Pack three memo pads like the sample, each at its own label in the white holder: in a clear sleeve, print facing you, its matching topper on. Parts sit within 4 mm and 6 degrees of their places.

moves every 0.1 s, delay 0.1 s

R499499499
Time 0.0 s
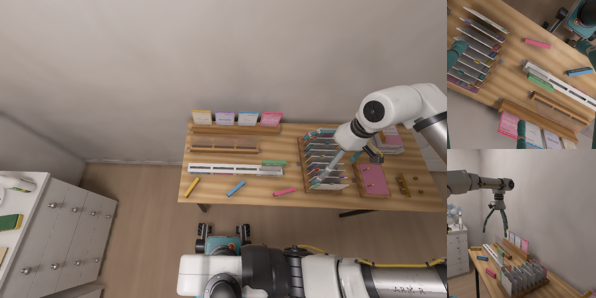C565 R585658316500600500400500502175t500404700i583548700m417548700e621593234

hold
R499500499e503500500
Re504496500
Re504492500
Re505489501
Re506486501
Re506484502
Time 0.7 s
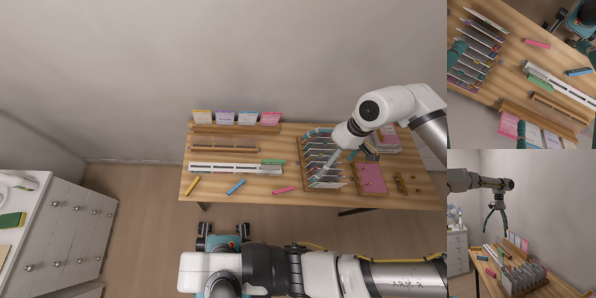C565 R585662319500600500400500502175t500404700i583548700m417548700e622593238

Re506482502
Re506482502
Re506482502
R498499499e506483502
Re506485502
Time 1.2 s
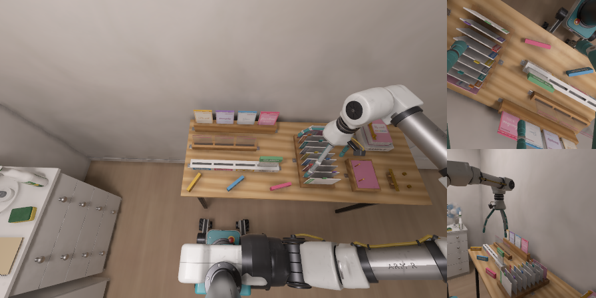C565 R586672327500600500400500502175t500404700i583548700m417548700e623595246

Re506487502
R499498499
Re504494500
hold
hold
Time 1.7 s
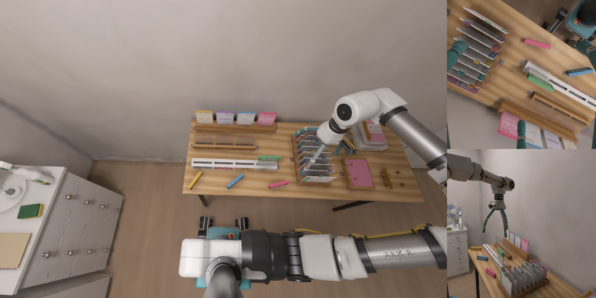C565 R585680331500600500400500502175t500404700i583548700m417548700e624597251

hold
hold
hold
B499508500
B497522500
B494538500
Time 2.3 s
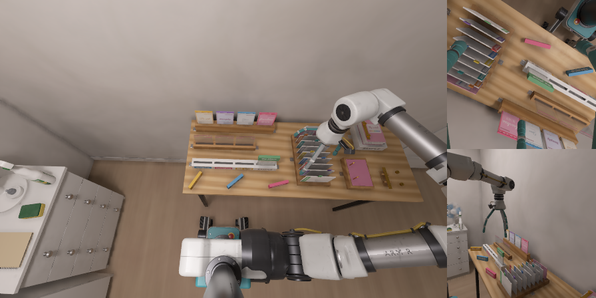C565 R584681331499600500400499502175t500404700i583548700m417548700e620597252

B491551500
B490558500
B491557501
B492549501
B494535500
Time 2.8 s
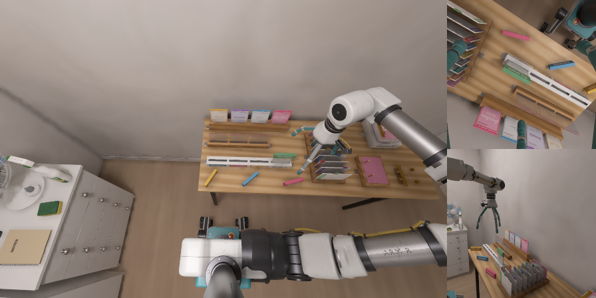C565 R583680331501600500400501502175t500404700i583548700m417548700e620596252

B497518500
hold
hold
hold
hold
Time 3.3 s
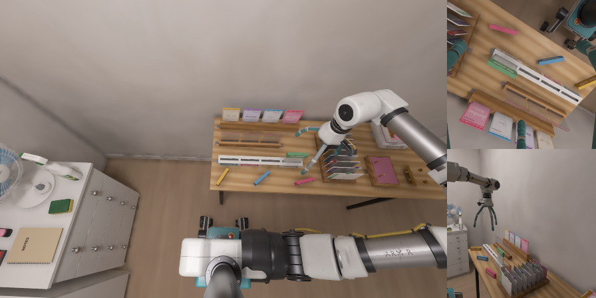C565 R589680331500600500400500502175t500404700i583548700m417548700e629598251

hold
hold
hold
hold
hold
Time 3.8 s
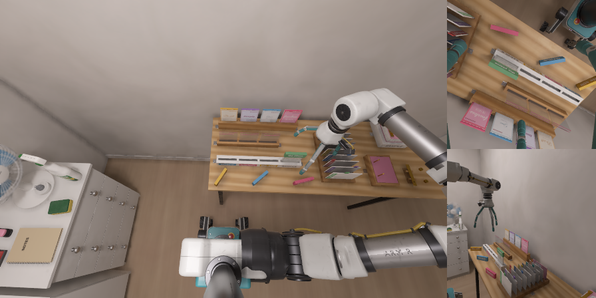C565 R585680331500600500400500502175t500404700i583548700m417548700e624597252

hold
R499499499 B500500500
R498499499500500501500
R495499499501500503500
R491500499501501506500e506507494
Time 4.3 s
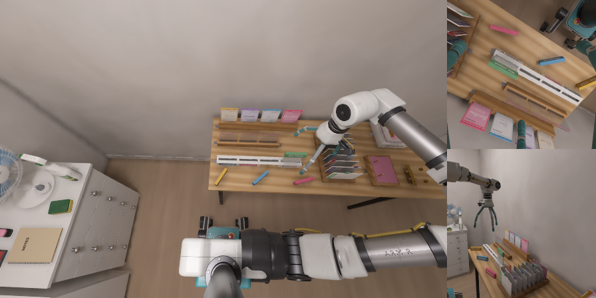C565 R585680331499600500400499502175t500404700i583548700m417548700e624597252

R488501499502501509500e508510491
R483501499503502513500e510513488
R479500501505503517500e514518485
R474498502506504521500e516522483
R471495505507504525500e518527482
